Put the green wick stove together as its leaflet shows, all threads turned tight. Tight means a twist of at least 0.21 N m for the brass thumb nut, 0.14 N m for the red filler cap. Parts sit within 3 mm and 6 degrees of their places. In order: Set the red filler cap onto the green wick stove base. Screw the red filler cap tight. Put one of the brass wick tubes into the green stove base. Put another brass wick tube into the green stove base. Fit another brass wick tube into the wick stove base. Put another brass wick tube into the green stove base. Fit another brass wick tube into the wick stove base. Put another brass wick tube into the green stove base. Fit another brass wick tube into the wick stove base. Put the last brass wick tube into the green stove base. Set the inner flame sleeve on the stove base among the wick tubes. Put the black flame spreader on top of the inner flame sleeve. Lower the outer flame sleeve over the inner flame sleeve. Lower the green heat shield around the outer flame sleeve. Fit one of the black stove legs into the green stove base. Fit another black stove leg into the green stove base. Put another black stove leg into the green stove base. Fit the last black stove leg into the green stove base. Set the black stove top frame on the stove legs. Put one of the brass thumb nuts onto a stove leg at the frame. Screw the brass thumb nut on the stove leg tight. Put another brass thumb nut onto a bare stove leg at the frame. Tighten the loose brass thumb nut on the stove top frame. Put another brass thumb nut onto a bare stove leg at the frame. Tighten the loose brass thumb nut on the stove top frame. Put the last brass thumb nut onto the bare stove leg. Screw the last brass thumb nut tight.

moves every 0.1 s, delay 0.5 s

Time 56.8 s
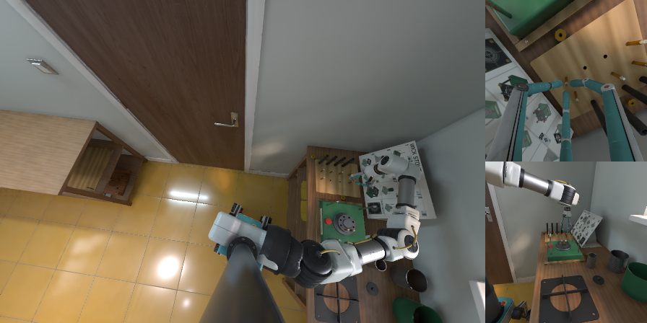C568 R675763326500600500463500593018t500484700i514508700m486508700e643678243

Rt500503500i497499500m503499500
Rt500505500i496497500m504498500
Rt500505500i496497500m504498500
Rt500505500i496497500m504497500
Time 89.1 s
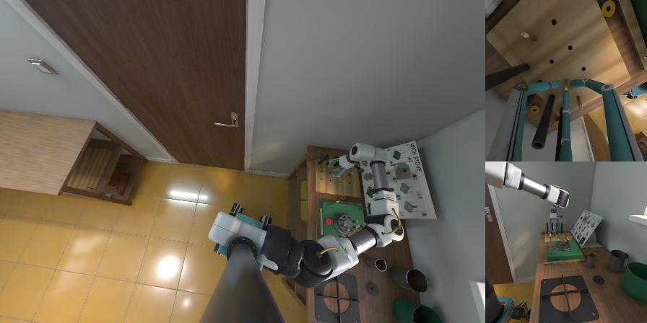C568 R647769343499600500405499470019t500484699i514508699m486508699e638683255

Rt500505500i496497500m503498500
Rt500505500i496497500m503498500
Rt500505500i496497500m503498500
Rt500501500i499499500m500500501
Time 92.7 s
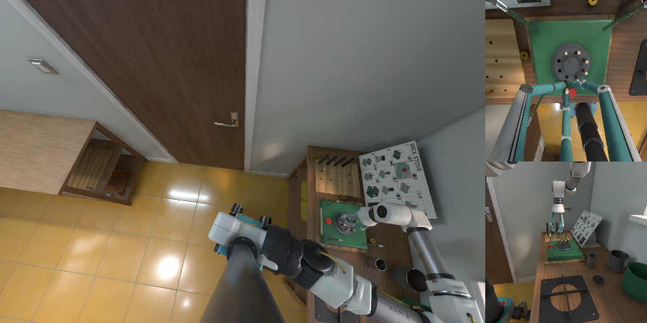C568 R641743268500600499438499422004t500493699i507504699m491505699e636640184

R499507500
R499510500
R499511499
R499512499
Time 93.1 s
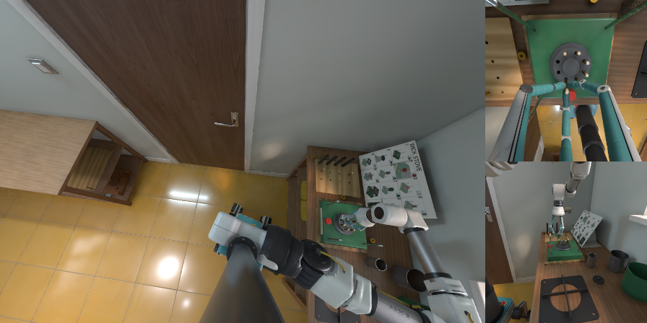C568 R641746267500600500438500422004t500493699i507504699m491505699e636640185

R499513499
R499514500
R499514500
R499510500
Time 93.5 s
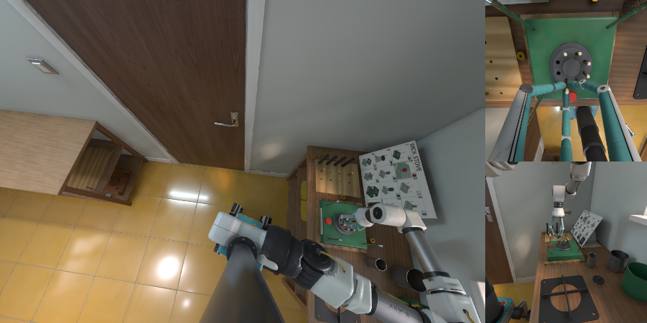C568 R641748268500600500438500422004t500493699i507504699m491505699e637641185

hold
R498501500
hold
hold
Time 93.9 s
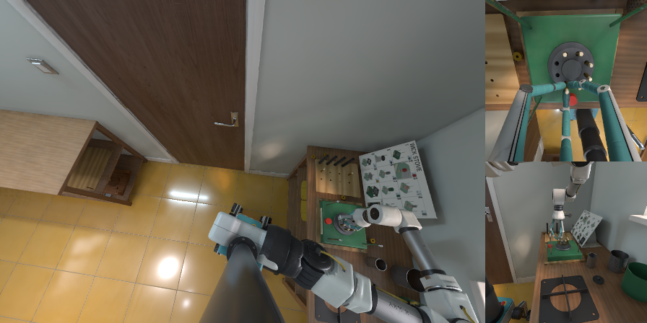C568 R641753267500600500438500422004t500493699i507504699m491505699e637642187

Rt500503499i495497498m505497498
Rt500500501i500500501m500500501
Rt500499500i501500500m499500500
Rt500499500i501501500m499501500
Rt500498499i502501499m498501499
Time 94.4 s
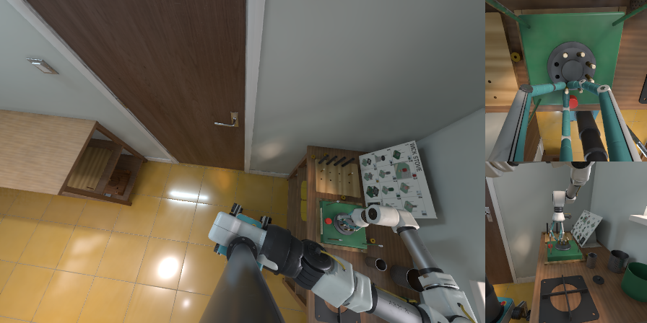C568 R641755268500600500438500422004t500493699i507504699m491505699e638643188

Rt500497499
Rt500496500i503502500m498501500
Rm499500500
R499493500
R499483500t500499500i501500500
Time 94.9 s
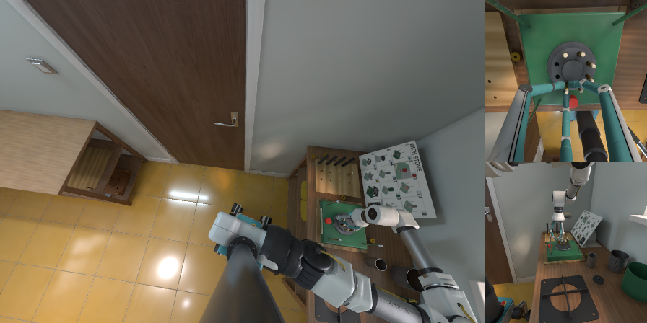C568 R641755268500600500438500422008t500491699i509505700m489506699e638643188

R500468503t500497500i502501500m499501500
R503453509
R510451521500501500500
R518460538500502500500
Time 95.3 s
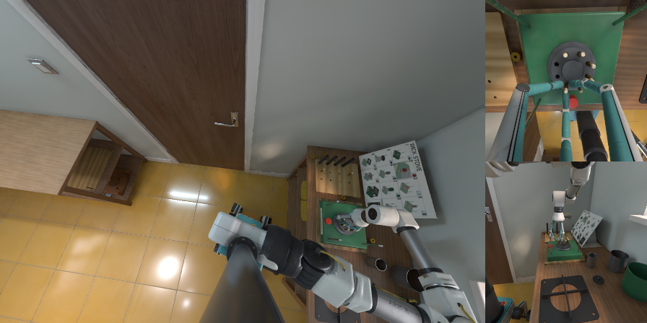C568 R641755268500600500438500422014t500487699i512507700m488507699e638643188

R525476553500503500500
R530488562500504500500
R532496565499504500500
R532500566500504500500e517542562
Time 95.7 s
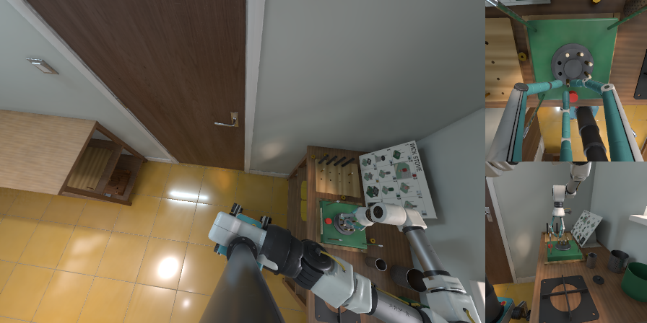C568 R642745269500600500438500422018t500484699i514508700m487507699e637641186

R531503566500503499500e513536566
R531505566500503499500
R531507566500503499500
R531510565500504499500
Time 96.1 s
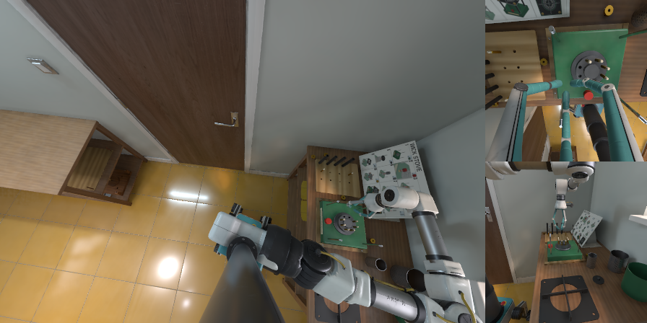C568 R650737285499600500435500424019t500484699i514508700m487507699e642649195

R530515564
R530520562501503498500
R527527557501503498500
R524536549501503498500
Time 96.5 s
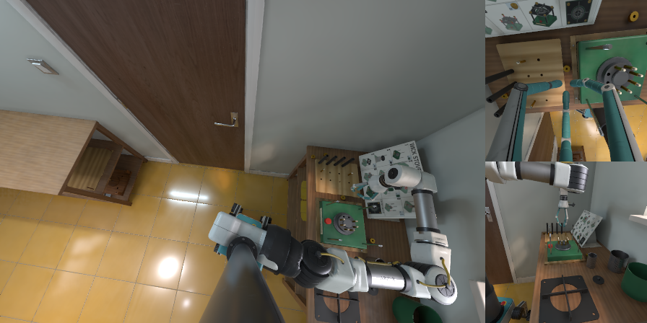C568 R661739307499600499432499426019t500484699i514508700m487507699e646662216

R518539536
R511537522500502498500
R505527510
R501516503
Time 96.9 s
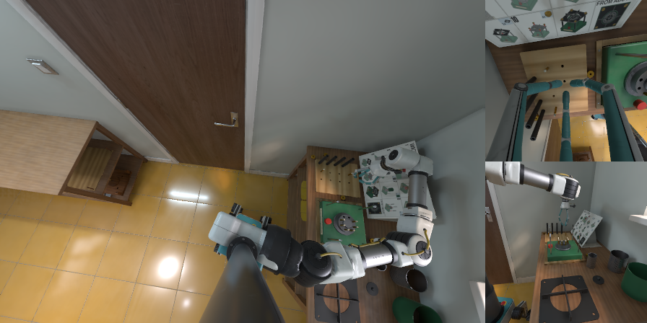C568 R672746329499600499429499429019t500484699i514508700m487507699e644671245

hold
R499501499
R499499499501500500500
hold
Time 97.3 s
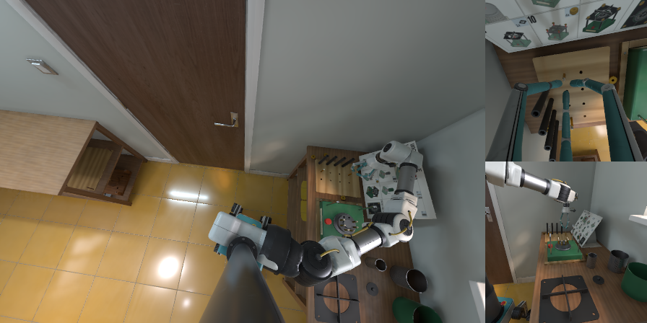C568 R676757338499600499428499431019t500484699i514508700m487507699e640675256

hold
R498506499
R498513500
R498521500
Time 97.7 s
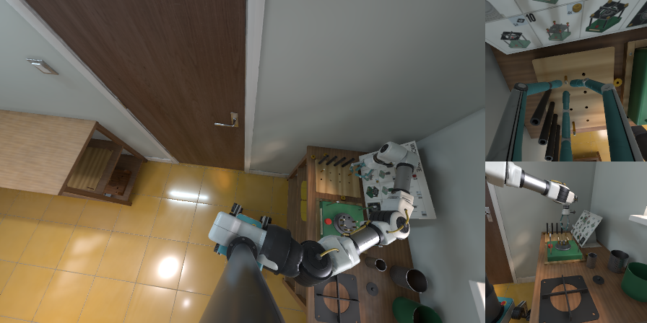C568 R677760339500600499428499431019t500484699i514508700m487507699e639676258

R498523500
R498522499
R498519499
R498512499
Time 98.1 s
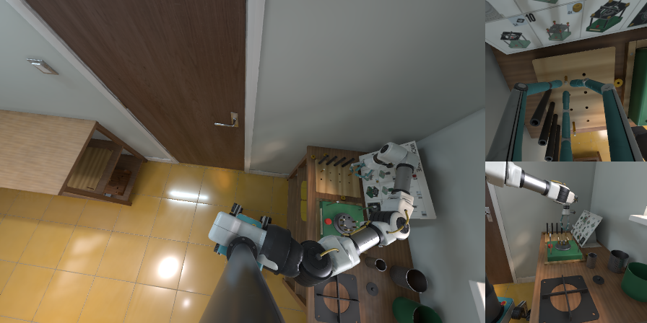C568 R677762339500600500428500431019t500484699i514508700m487507699e639677258

hold
hold
R498499499t500502500i497498500m502499500
Rt500504500i496497500m503498500
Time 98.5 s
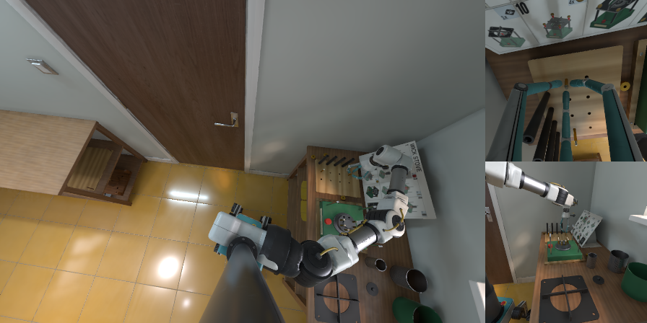C568 R677768339500600500428500431019t500484699i514508700m487507699e638679259

Rt500504500i496497500m503498500
Rt500504500i495497500m503498500
Rt500504500i495498500m503498500
Rt500504500i495498500m503498500
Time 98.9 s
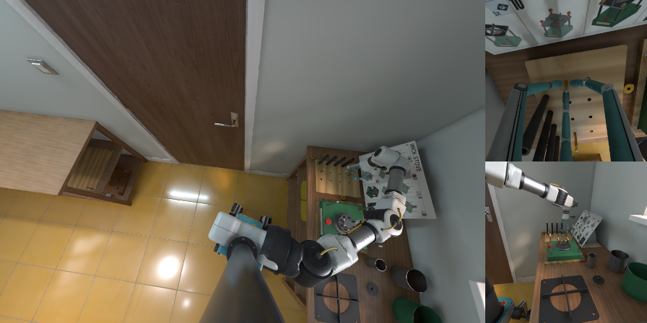C568 R677771339500600500428500431019t500484699i514508700m487507699e637681260

Rt500501500i498499499m501500500
Rt500504498i493495496m507497497
R499497499t500508497i489493495m511494496
R499489499m510494496
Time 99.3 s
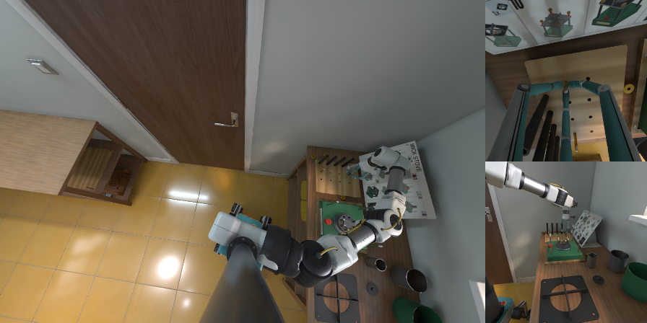C568 R677771339500600500428500431008t500489699i508504700m490505699e637681260

R498477499
R498461497m509495496
R496448493500501500500
R493441484500502500500
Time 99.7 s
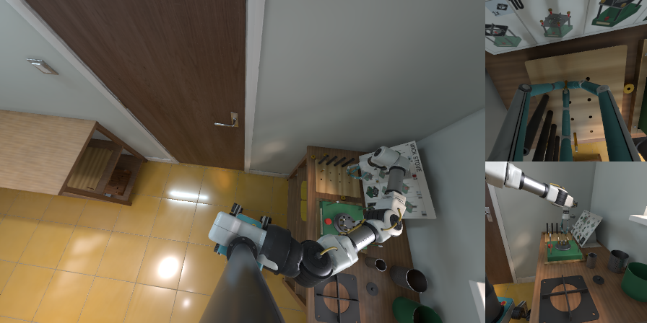C568 R677771339500600500428500431005t500491699i507504699m492505699e637681260

R489440474
R485445461500502500500
R482453452499503500500
R479462444499503501500
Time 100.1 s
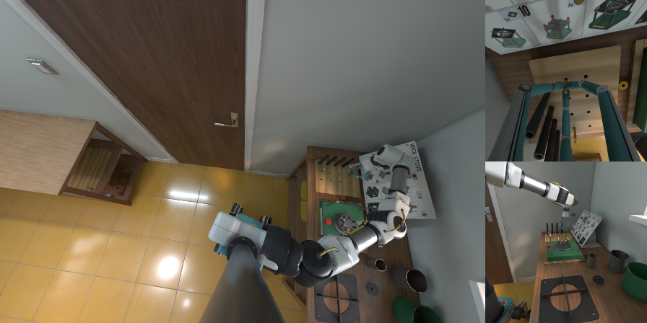C568 R677764339500600500427500431004t500491699i507504699m492504699e638679259

R477470440499503501500
R476476437499503501500
R475481436500503501500
R475485435500503501500
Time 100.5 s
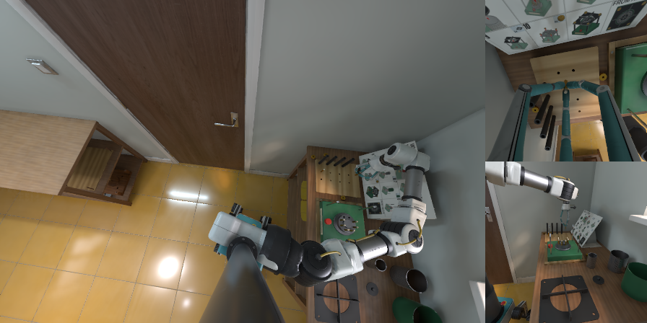C568 R674746331501600500426501433004t500491699i507504699m492504699e643672248

R475489434500503501500
R475492434499503501500
R474495434499504501500
R474498434
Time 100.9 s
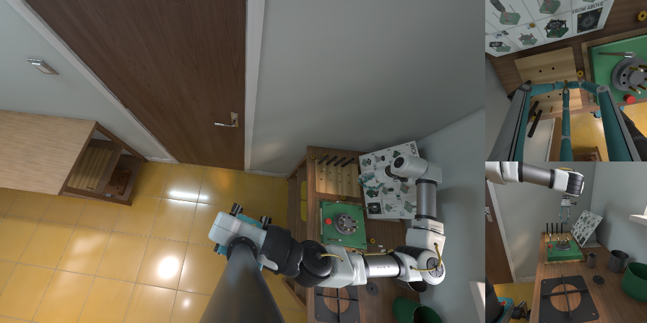C568 R667736310501600500423501436004t500491699i507504699m492504699e646664222

R475503437500503501500
R481517452e482473463
R487532469500502501500
R494536487
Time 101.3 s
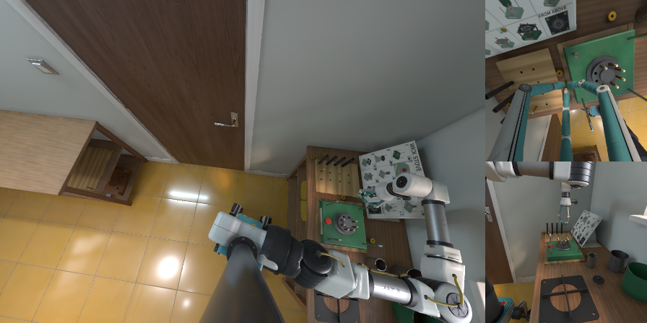C568 R660733292501600500422501438004t500491699i507504699m492504699e645656206

R497532495
R498520498
hold
hold
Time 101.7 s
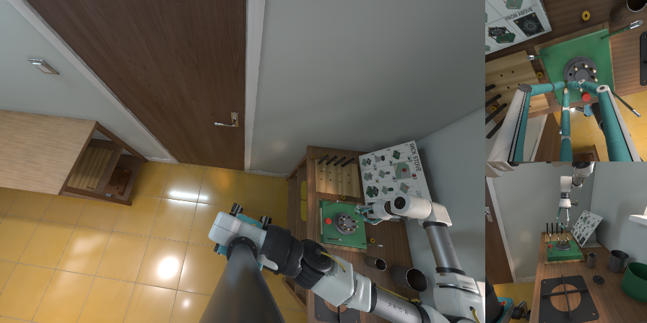C568 R654736274500600500420500440004t500491699i507504699m492504699e639643189

hold
hold
R499502500
R499506499
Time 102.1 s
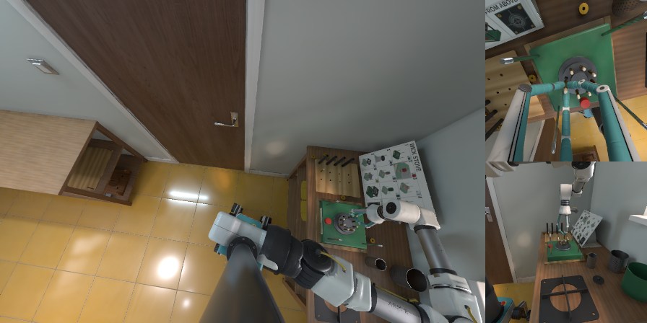C568 R653746271499600500419499441004t500491699i507504699m492504699e638644188

R499510499
R499511499
R499512499
R499513499
R498514500
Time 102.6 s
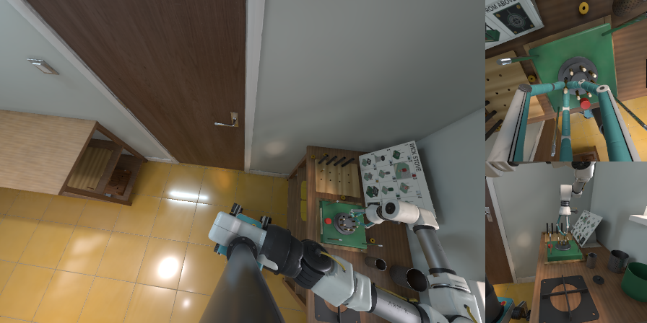C568 R653747271500600500419500441004t500491699i507504699m492504699e638644188

R498514500
hold
hold
R499501499
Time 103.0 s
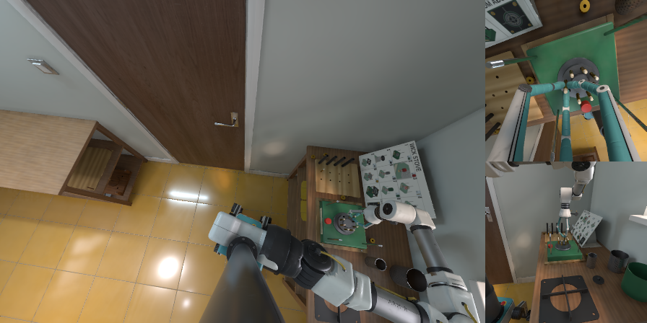C568 R654751271500600500419500441004t500491699i507504699m492504699e639645189

hold
hold
hold
hold
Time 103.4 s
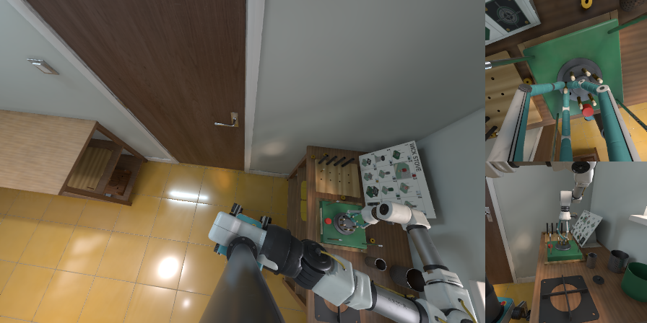C568 R653755271499600500419500441004t500491699i507504699m492504699e639646191

Rt500505498i492496497m507495497
Rt500502499i497499499m502498499
Rt500499500i501500500m499500500
Rt500499500i501501500m499501500
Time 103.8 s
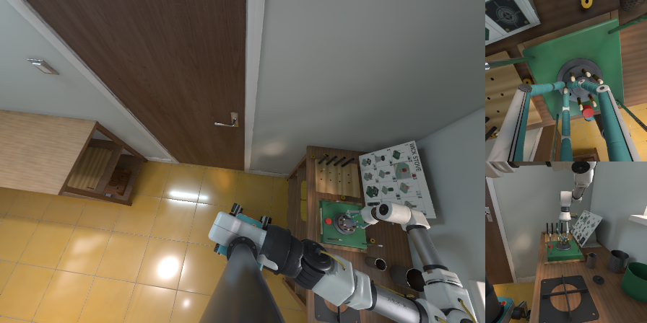C568 R653756271500600500419500441004t500491699i507504699m492504699e639646191

Rt500498500i502501500m499501500
Rt500498500i502501500m498501500
Rt500497500i502501500m498501500
Rt500498500i503502500
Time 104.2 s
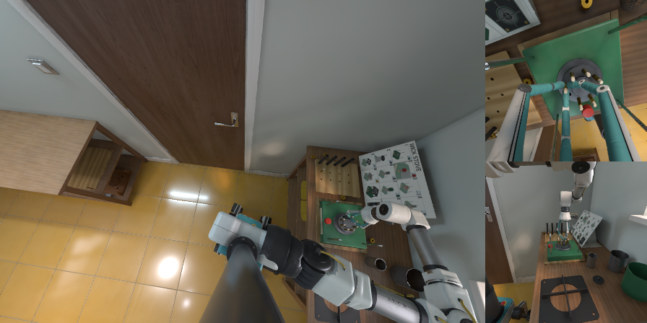C568 R653756271500600500419500441006t500490699i507504700m491504699e639646191

R498496500m499501500
R498487500i502501500
R498475501
R496459505
R491449513
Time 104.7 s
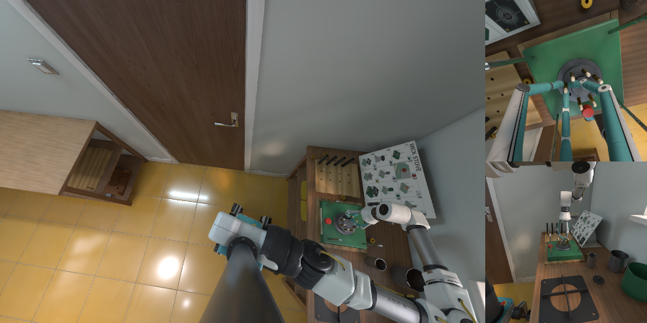C568 R653756271500600500419500441012t500487699i510505700m489506699e639646191

R483453530
R475465546
R469480558
R467490564
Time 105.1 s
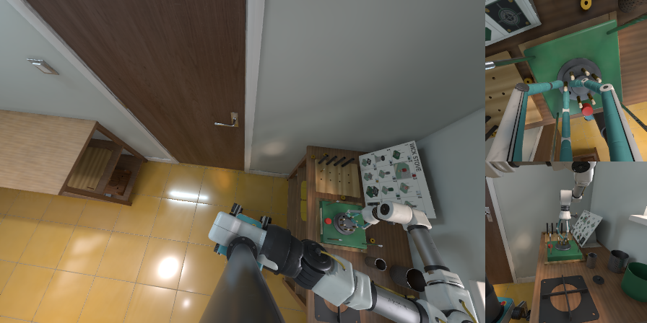C568 R653753271500600500419500441015t500486699i512507700m488507699e639645190

R466496566
R465498567
R464500568
R465501567e504532570
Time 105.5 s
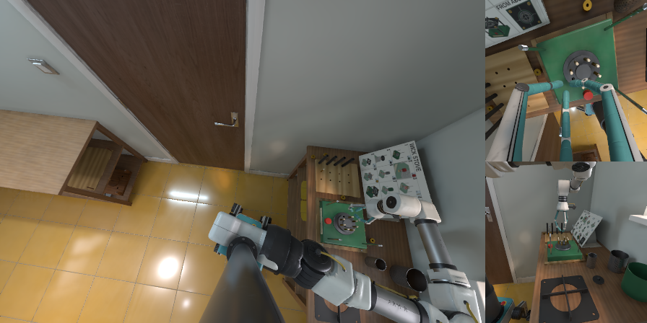C568 R650739279500600500419500441015t500486699i512507700m488507699e640646192

R464502567e500527570
R465502566
R464504566
R465506566
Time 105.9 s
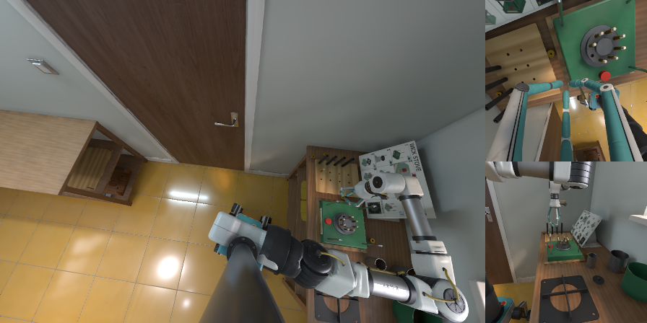C568 R639737299499600500419499441015t500486699i512507700m488507699e645659211

R466509564
R468512560
R475515547
R482516532
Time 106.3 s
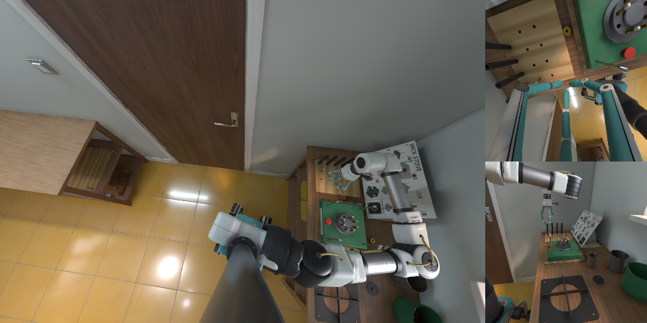C568 R628737320499600499419499441015t500486699i512507700m488507699e646669233

R490512517
R495507507
hold
hold
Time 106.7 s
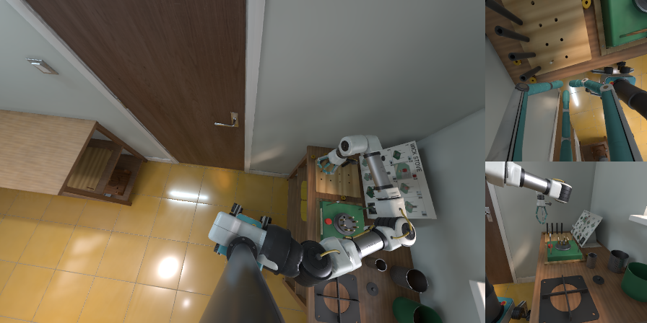C568 R616741342499600499419499441015t500486699i512507700m488507699e639676259

hold
hold
hold
hold
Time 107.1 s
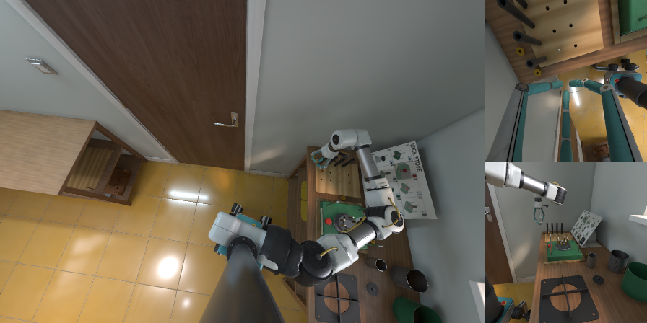C568 R614745349500600500419499441015t500486699i512507700m488507699e638678263

R498499498
hold
hold
R499498499
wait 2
B500500495
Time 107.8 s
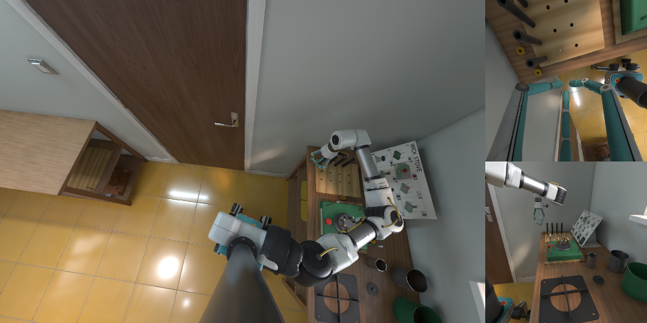C568 R614745349500600500419500441015t500486699i512507700m488507699e638678263

B500499482
B501498464
B501497449
B501497440
B501497440
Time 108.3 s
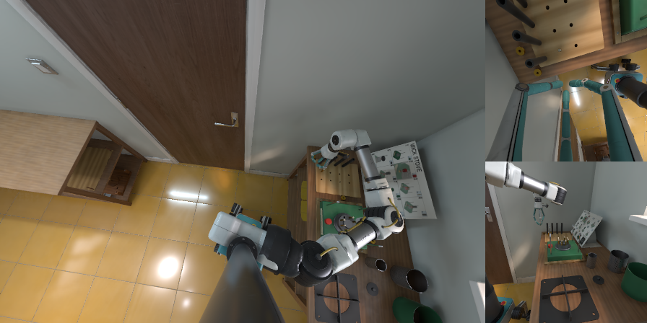C568 R614745348500600500419500441015t500486699i512507700m488507699e638678263

B501497447
B500498461
B500499480
hold
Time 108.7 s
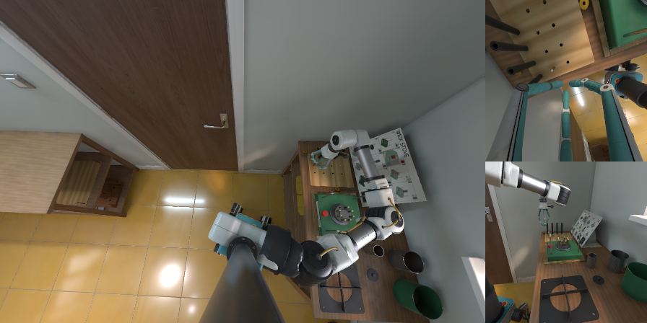C568 R614745348500600500419500441015t500486699i512507700m488507699e638678262

R497499501
hold
hold
hold
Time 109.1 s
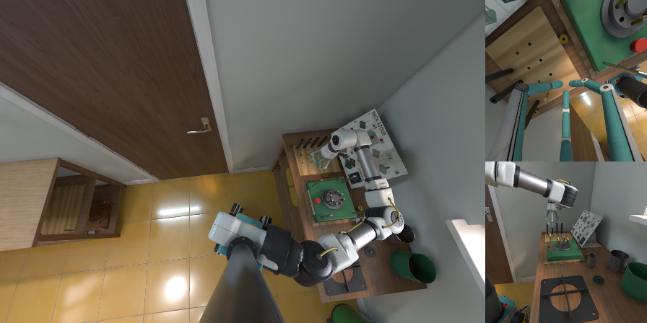C568 R613745349499600500419500441015t500486699i512507700m488507699e637678264

hold
hold
R496493506t500498500i501501500m499501500
R491488514
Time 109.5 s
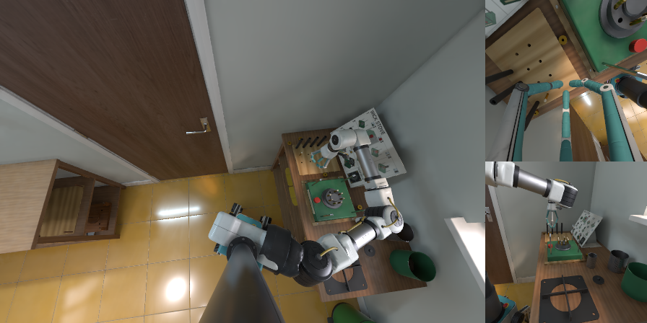C568 R613745349500600500419500441015t500486699i512507700m488507699e637678263

R484489530i501501500m499501500
R477496543
R472507552500501500500
R471517554
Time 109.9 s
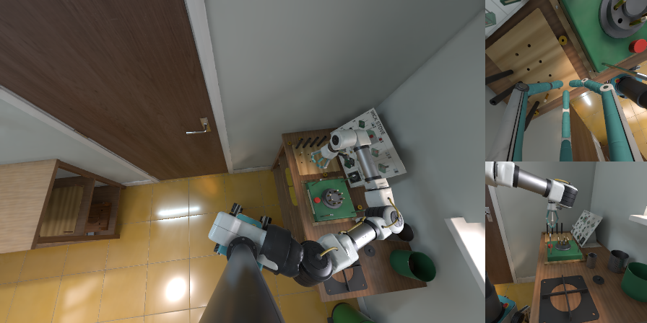C568 R613745349500600500419500441016t500485699i513507700m488507699e637678263

R475528547
R480537536501501499500
R487538522
R493532511
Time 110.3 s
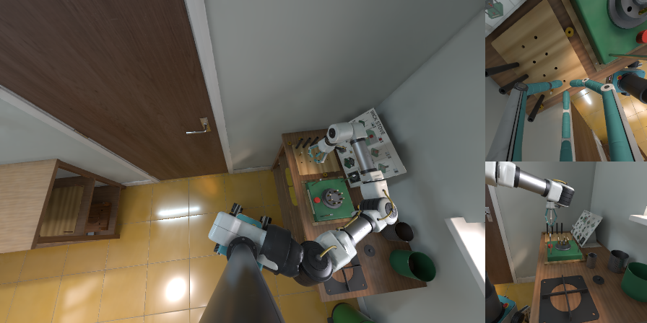C568 R609743358499600500419499441019t500484699i514508700m487508699e634678271

R497519504
hold
hold
R499500499
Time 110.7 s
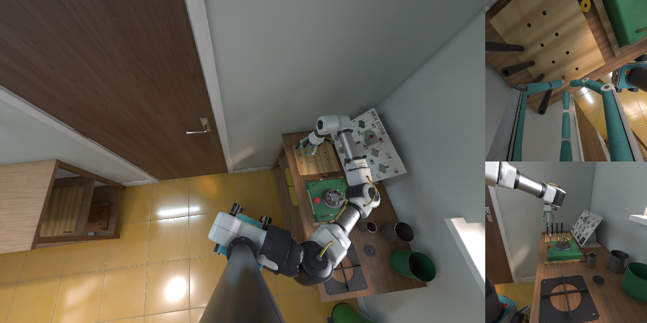C568 R602753372499600499418499442019t500484699i514508700m487508699e624680285

hold
hold
R498506499
R498514499
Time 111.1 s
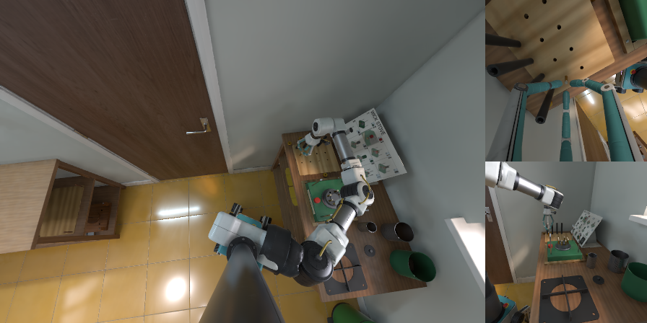C568 R601759374500600500418500442019t500484699i514508700m487508699e621684287

R498521499
R499524499
R499522500
R498520499
R498513499
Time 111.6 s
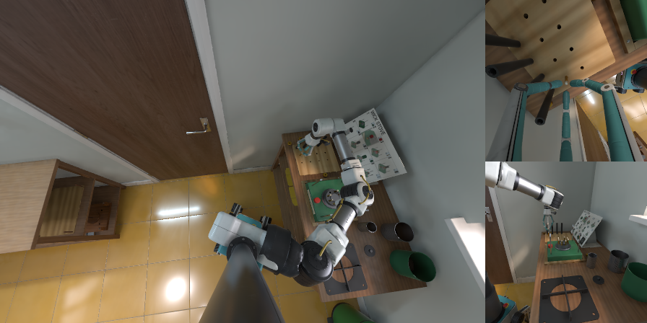C568 R601760374500600500418500442019t500484699i514508700m487508699e621684287

hold
hold
Rt500502500i497498500m502499500
Rt500504500i495497500m504498500
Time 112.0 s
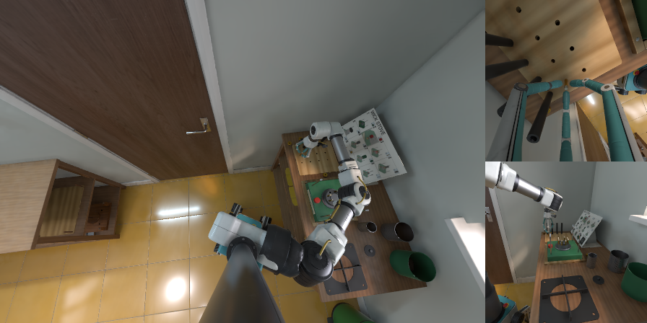C568 R601768374500600500418500442019t500484699i514508700m487508699e620687287

Rt500504500
Rt500504500i495497499m504498500
Rt500504500i495497499m504498500
Rt500504500i496497500m504498500
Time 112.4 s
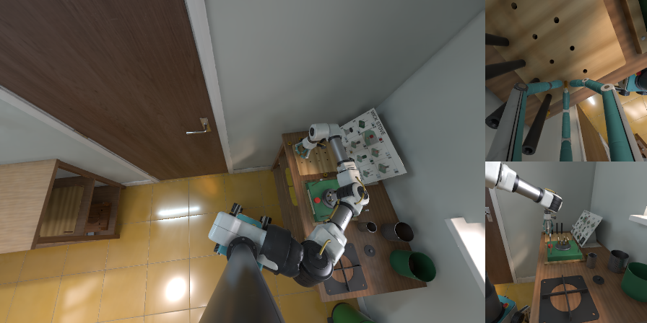C568 R600771374500600500418500442018t500484699i513508700m487508699e619688287

Rt500502499i497498499m503498499
Rt500505497i492495496m508495496
R499497500t500507497i490494495m510493495
R499489500m509494496
